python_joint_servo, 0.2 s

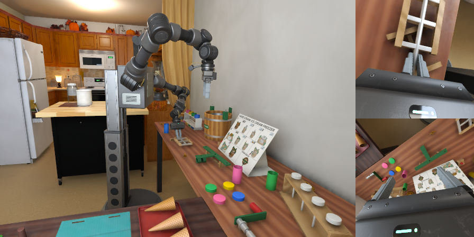R joints -34 140 41 99 -76 38 136, 494 -396 412, 0 0 -100, 0 100 0, 110. L joints 68 35 -119 126 -20 -40 -102, 351 74 22, 20 -54 -82, -94 -35 0, 12. Torso joints 783. Base. Camera 385 -1447 519, -3 97 -22, 100 4 3
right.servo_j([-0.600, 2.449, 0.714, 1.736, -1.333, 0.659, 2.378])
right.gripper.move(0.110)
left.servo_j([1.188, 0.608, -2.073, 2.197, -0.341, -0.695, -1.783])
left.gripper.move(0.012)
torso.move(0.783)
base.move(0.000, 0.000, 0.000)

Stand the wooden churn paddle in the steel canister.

left.servo_j([1.198, 0.607, -2.072, 2.207, -0.351, -0.698, -1.769])
left.gripper.move(0.000)
base.move(0.000, 0.000, -0.001)
